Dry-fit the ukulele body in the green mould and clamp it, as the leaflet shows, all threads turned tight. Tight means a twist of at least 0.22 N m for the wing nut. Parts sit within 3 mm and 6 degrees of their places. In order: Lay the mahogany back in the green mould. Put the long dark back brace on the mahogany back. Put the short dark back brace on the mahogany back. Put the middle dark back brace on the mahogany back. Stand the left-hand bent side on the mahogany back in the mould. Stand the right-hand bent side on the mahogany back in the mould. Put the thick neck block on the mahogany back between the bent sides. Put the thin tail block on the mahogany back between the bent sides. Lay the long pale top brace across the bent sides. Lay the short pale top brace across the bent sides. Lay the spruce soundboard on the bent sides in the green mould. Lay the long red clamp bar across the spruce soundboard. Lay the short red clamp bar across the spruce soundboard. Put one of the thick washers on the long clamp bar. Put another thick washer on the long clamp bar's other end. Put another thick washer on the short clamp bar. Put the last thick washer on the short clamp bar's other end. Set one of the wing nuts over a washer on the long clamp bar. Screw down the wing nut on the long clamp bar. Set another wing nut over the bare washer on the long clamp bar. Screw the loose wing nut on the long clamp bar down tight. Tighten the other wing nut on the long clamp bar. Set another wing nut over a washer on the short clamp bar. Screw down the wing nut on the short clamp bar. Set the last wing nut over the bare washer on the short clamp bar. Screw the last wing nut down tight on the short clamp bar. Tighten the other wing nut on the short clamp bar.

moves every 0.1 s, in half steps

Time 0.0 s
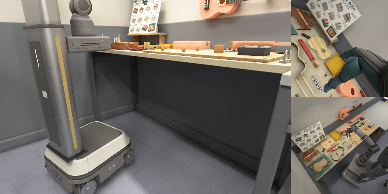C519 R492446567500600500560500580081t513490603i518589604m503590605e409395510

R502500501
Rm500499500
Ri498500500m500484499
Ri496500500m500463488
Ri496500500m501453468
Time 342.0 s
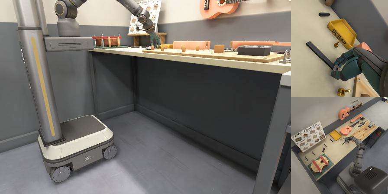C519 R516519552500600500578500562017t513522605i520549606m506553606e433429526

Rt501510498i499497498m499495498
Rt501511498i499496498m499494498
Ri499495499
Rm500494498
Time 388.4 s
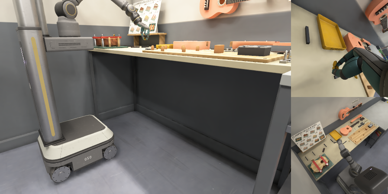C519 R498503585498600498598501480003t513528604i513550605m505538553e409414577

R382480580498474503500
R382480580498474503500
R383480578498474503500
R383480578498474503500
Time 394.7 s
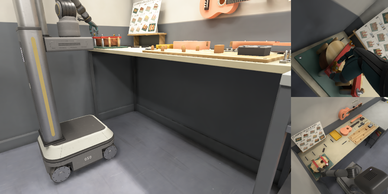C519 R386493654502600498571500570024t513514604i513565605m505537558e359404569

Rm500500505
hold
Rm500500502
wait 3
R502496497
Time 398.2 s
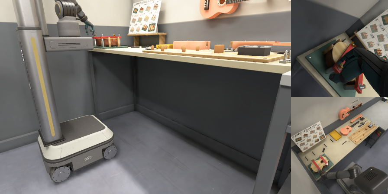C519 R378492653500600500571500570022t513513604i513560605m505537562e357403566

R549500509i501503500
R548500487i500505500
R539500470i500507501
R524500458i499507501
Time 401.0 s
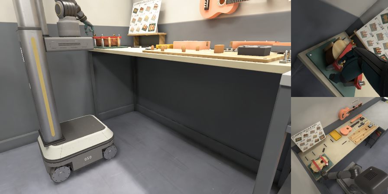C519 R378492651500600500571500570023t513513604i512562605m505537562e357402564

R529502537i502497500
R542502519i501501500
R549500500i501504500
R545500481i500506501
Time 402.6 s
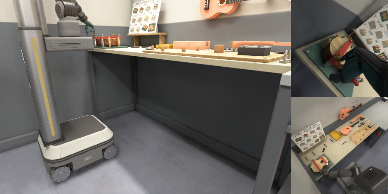C519 R381493646500600500572500570028t513513604i511571605m505537562e359401562

Ri503487499
Ri504487499
Ri504486499
Ri504486499
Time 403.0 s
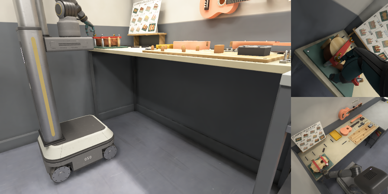C519 R381493646500600500572500569027t513513604i511569605m505537562e359401562

R494498501i504486499
R502498497i504486499
R507494493i504485498
R510484492
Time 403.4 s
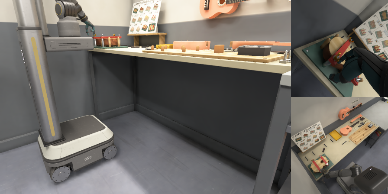C519 R381493645500600500572500570023t513513604i514562605m505537562e359400561

R506472494
R504458498i501495499
R506456499i499505501
R504468500i498510502
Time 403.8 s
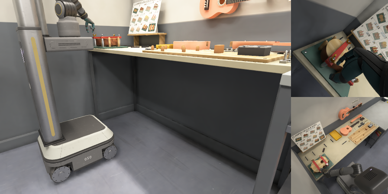C519 R382487645500600500571500570021t513514604i515557604m505537562e364398558

R503482499i498510501
Rt499499500
Ri499503500
hold
R504500500
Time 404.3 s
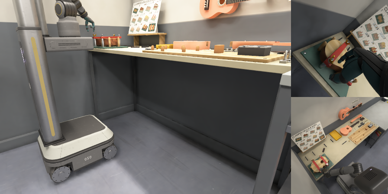C519 R382485645500600500571500570026t513513604i513565605m505537562e365398557

R519500514500502500500
R539500531500504500500
R563500553500506500500
R583502570500506500500
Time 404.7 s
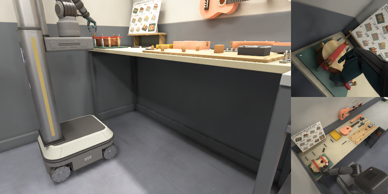C519 R387485649500600500572500569026t512513604i513565605m505537562e363399561

R597502579500508500500
R601504584502508501500
R604504583502508501500
R604504583502508501500
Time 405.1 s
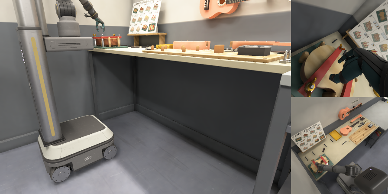C519 R402486662500600499575500566026t512513604i513565605m505537562e364405575

R604504583502508501500
R602504582502508501500
R590504572
R572504559502504501500
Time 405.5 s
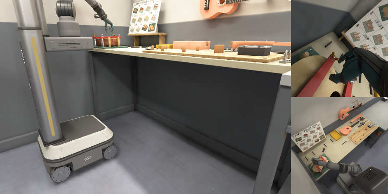C519 R417487674500600499578501563026t512513604i513565605m505537562e372414588

R546502536
R524500517501502498500
R510500506
hold
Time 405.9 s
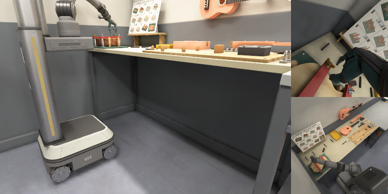C519 R424487680500600499579500562026t512513604i513565605m505537562e376418592

hold
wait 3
R500496500
hold
hold
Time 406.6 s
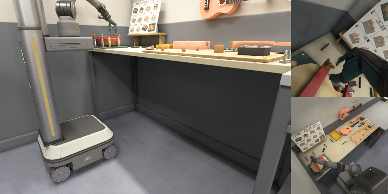C519 R424487680500600500579500562026t512513604i513565605m505537562e376418592

hold
R501516498
R499530497502500501500
R497536493
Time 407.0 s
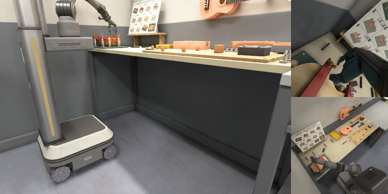C519 R424490680500600500579500562026t512513604i513565605m505537562e376419593

R495530490
R491518485
R487508483
R484502483
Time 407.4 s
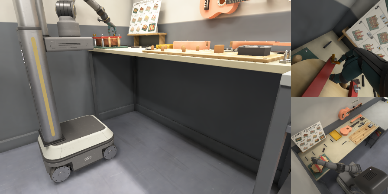C519 R422493678500600501579500562027t512513604i512567605m505537562e374418592

R484500488
R482500491
R480500495i501493500
R478500498i501491500
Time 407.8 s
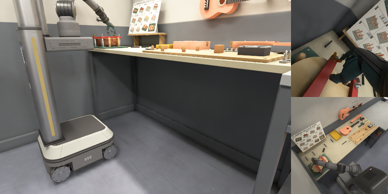C519 R420493677500600501579499561030t512513604i511574605m505537562e372417591

R478500501499500502500i501488500
R482500503i502486500
Ri503484500
Ri504482500
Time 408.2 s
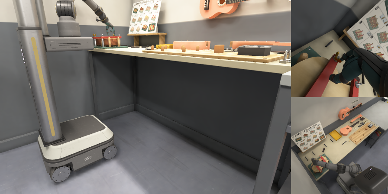C519 R419493677500600500580500561030t512512604i510574605m505537562e371417591

Ri504481499
Ri504481499
Ri505481498
Ri505480498
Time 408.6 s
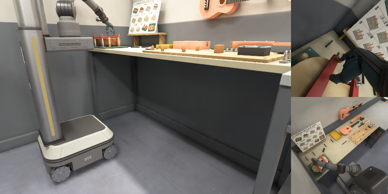C519 R419493677500600500580500560028t512512604i512569605m505537562e371417591

R497498498i504481497
R504498493i504481497
R507490493
R506480494i503484497
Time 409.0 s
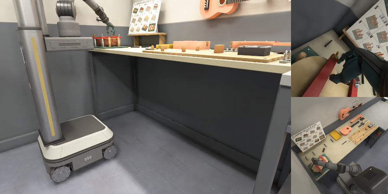C519 R420492676500600500579500561024t512513604i514561605m505537562e372417591

R502464497
R501452498i501493499
R504458498i498508502
Ri497514503
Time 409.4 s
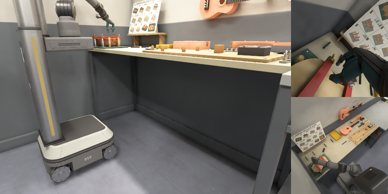C519 R420486676499600500579500561021t512513604i515555604m505537562e373415589

Ri497513502
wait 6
R503500499
hold
hold
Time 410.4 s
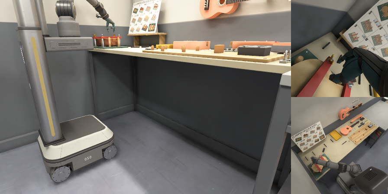C519 R420486676499600500579500561026t512512604i512565606m505537562e373414589

hold
R520502472500498500500t500505500i500495500
R539504444500496500500i500494500
R561506413500494500500t500505500i500494500
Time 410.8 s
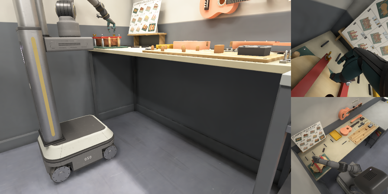C519 R423486671500600500578500562020t512516604i512561606m505537562e374412587

R573508393500492500500t500504500
R581512383500490500500t501506499i501493498
R584514380500490500500t500501500i500499500
R584516380500490500500t500501500i500501500
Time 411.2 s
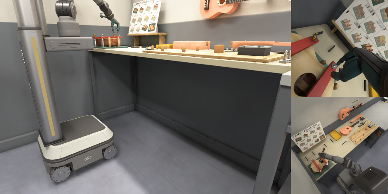C519 R434488655500600500575500566013t513521604i513556605m505537562e380405577

R584518380500490500500
R585518378500490500500
R586518379500490500500
R586518379500490500500
